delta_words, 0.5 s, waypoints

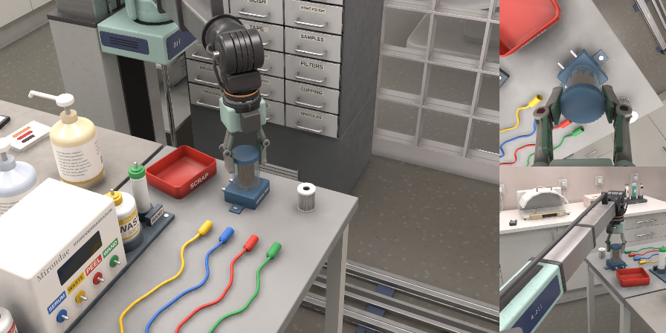R -38 723 1020, 0 100 0, 92 0 38, 52. Camera 812, -2 59 81, 100 4 0

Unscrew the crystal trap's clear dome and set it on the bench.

R down 1 ccw 80 close 10
